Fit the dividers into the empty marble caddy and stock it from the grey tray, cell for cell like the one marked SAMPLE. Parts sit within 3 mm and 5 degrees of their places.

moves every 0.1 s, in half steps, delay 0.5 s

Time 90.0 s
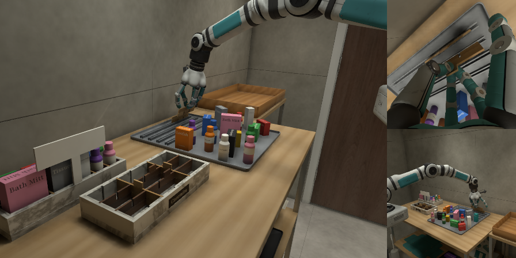C519 R499566519482598510585521451002t500493646i589471645m506508648r494508648l457486647e578471443

R482474386496472499500
R481476380496468499500
R481474380496466499500
R481474380494464499500
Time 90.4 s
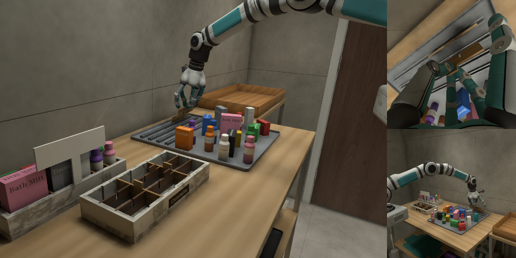C519 R497565511482598509587520456002t500493646i589471645m506508648r494508648l457486647e577463439

R481474380494462500500
R481476380496460501500
R481474380495460503500
R481474380493460502500
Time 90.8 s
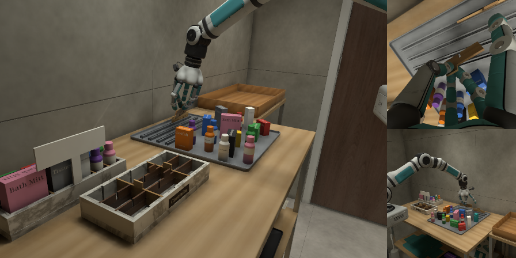C519 R493560486482598503595519476002t500493646i589471645m506508648r494508648l457486647e577449428

R481474380493460504500
R481476380495460505500
R483474380495460505500
R483474382494462507500
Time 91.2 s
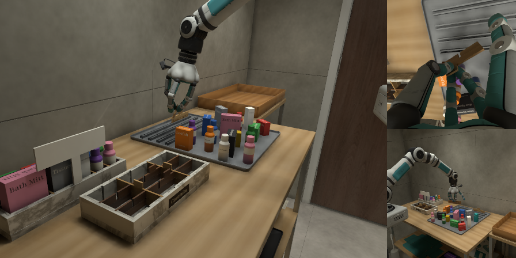C519 R489554459482598495598518505002t500493646i589471645m506508648r494508648l457486647e577441417

R481474382494462509500
R481474382494462509500
R483474380494464509500
R483476382494464509500
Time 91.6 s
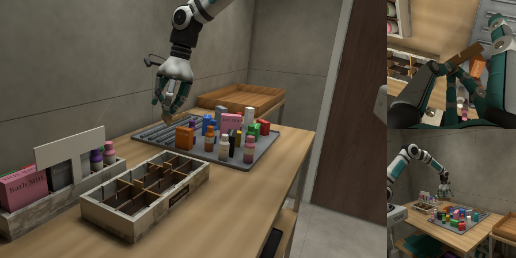C519 R484549432482597486592522533002t500493646i589471645m506508648r494508648l457486647e577435406

R481476382496466509500
R481478382495468511500
R483494382495470511500
R485516391496474509500
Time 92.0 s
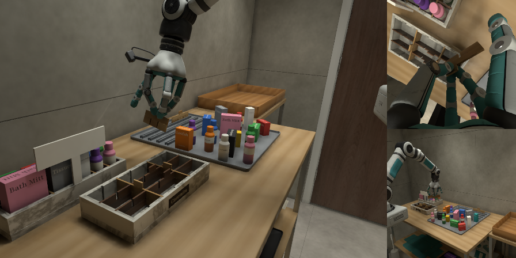C519 R479544406482596477577529557002t500493646i589471645m506508648r494508648l457486647e577432397

R488552418497482505500
R493580453497490503500
R500586484497496503500
R502574499
